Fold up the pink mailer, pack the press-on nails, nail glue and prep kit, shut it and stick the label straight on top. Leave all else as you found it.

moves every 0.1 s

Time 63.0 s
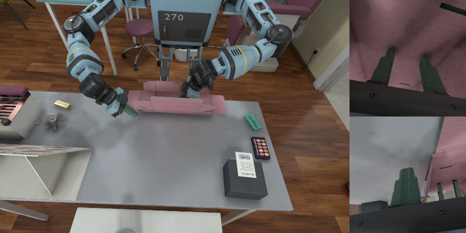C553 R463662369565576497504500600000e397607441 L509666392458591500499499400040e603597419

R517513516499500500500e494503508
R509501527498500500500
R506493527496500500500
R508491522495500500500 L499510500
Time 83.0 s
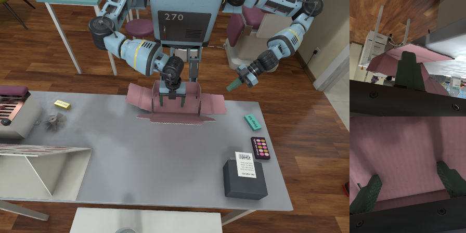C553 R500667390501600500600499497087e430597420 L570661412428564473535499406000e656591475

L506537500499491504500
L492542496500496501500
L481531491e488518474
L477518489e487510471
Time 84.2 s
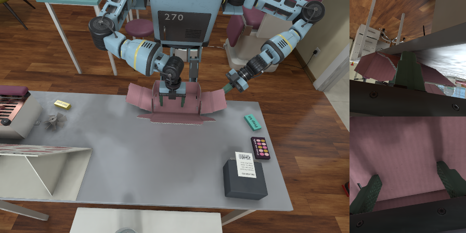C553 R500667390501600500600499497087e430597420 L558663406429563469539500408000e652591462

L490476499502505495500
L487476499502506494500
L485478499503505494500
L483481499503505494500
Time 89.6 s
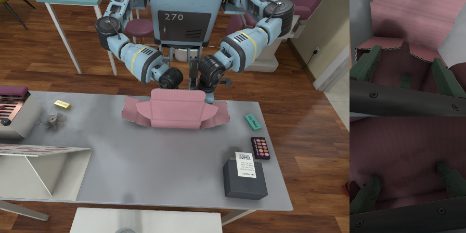C553 R498667370500600493600499498088e437596418 L532652372501600500497501400079e591574414

L500511498
L500510498
L500510500
hold
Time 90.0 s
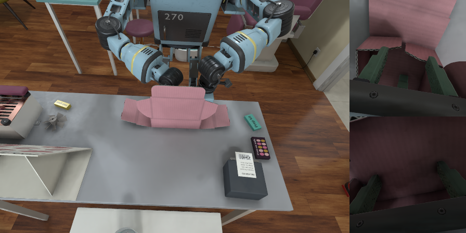C553 R498667370500600493600499498088e437596418 L532653372501600499497499400060e591574414

hold
R500497501500500500467
R498481503500500499460
R494463503498499497460 L500510501501500500500
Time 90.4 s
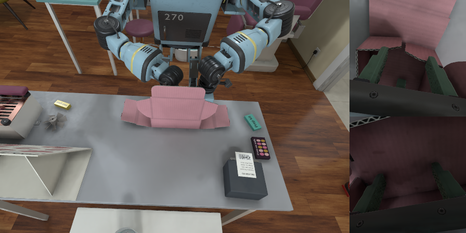C553 R498663371501600493600499498065e435595418 L532653371501600499497499400060e591574414

R487455504497499495460e469476505
R479457505496499491460e457479511
R471464505496499489464e450487518
R462476504497499489500e449495523
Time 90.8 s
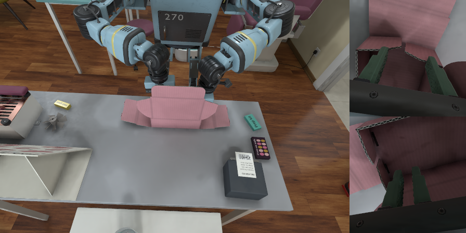C553 R489645374513598487599487500008e418587422 L531653371501600498497498400060e592574414

R456486502499499490500e452499527
R453493502500499491500e457503529
R452495501501499491500e461503530
R451497501501499491500e465504530
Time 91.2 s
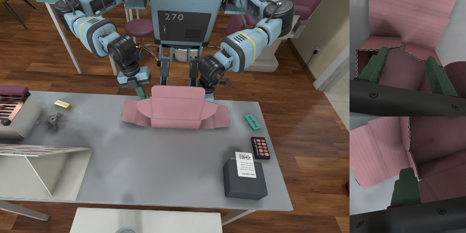C553 R468640374528595487596472501000e398587435 L531653371501600498497498400059e592574414

R452497501501499491500e469504531
R452500501501499490500e474504529
R454506501500499489500
R461520501500498488500
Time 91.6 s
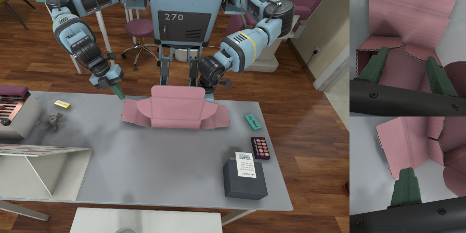C553 R447640375542590488591458502000e385589447 L531653371501600498497498400059e592574414

R471533500500498487500
R486544499500498487500
R497547498498499488500
R504542498497499490500
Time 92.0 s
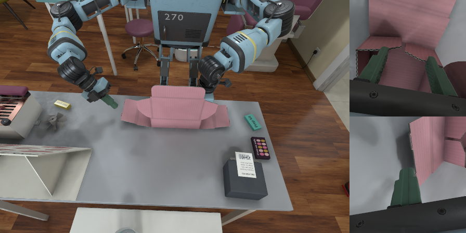C553 R440657375559580489581441505000e384599453 L531653371501600498497498400059e592574414

R507534498497499493500e506517499
R517520496497500497500
R524508494497500500500
R521494494497500503500
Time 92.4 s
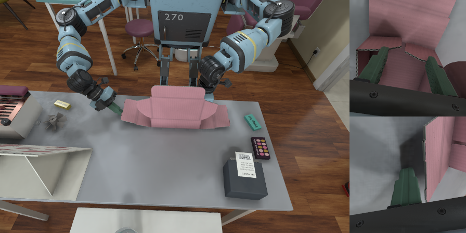C553 R446666373564575486577436509000e386605451 L531653371501600498498498400059e592574414

R516483495497501506500
R511475494497502507500
R513474494497502507500
R517474492496502510500
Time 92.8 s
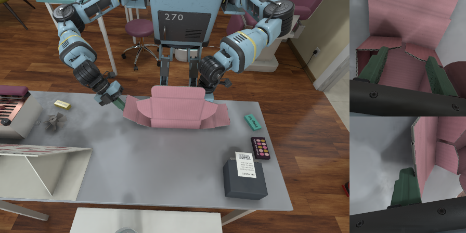C553 R452656372556580481583444510000e386599450 L531653372501600499498499400060e591574414

R521473490495503512522
R526474489494504514500e511479480
R528478489494505516540
R526485489495505516533
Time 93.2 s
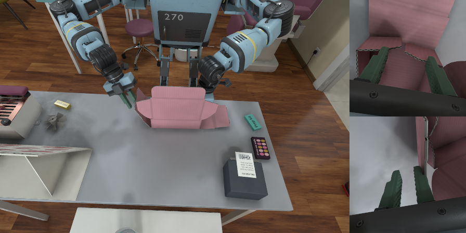C553 R462645369538588471593463509028e390591442 L531653371501600498499498400059e591574414

R522491489494505515538
R518494490494506515500
R517496491494506515500
R521501491494506515500
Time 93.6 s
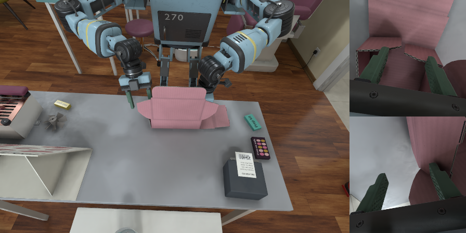C553 R471642365514591460599486504065e401587432 L531653371501600498499498400058e591574414

R525507492494507514500 L501510501
R525514494496505508500e531502481
R521520496
R516521498
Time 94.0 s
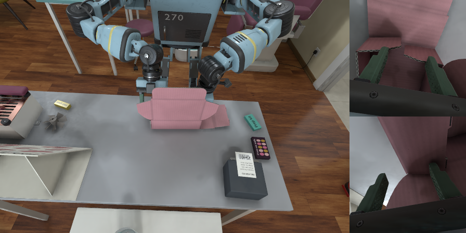C553 R481647363500589454600499498065e414588424 L531653371500600498498498400059e591574414

R511520499501500500495
R505520499
R499522499500500500488
R497522500
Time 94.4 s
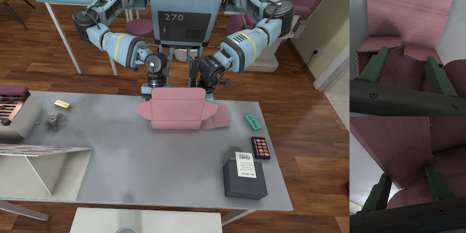C553 R483654363499589454600499497050e416592424 L531653371500600498498498400059e592574414

R497522501501499500485
R495518500
R496517500501500500490e498504502
R494512500501500500490
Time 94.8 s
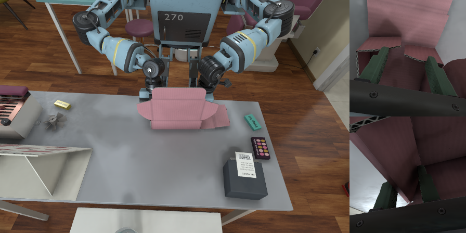C553 R481660363500589454600499498028e415595425 L531653371500600498498498400059e592574414

R496509500501500500490
R495505500500500500488
R497502500500500500490
R498500500500500500493
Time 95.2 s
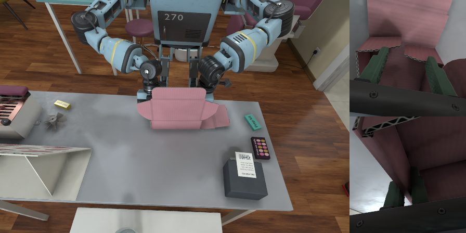C553 R479662364500589455600499499010e414595426 L531653371500600498498498400059e592574414

R499498499500501500495
R499498499501501501495
R499498499501501501495
R499499498
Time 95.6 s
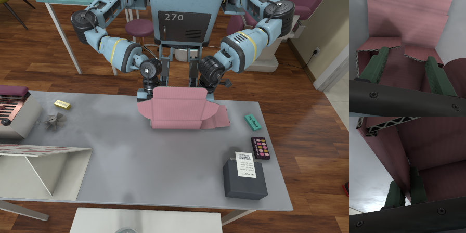C553 R479661364500589454600500500009e413595426 L531653371500600498498498400059e592574414

hold
hold
R498502498493502502500
R498505499486501504500
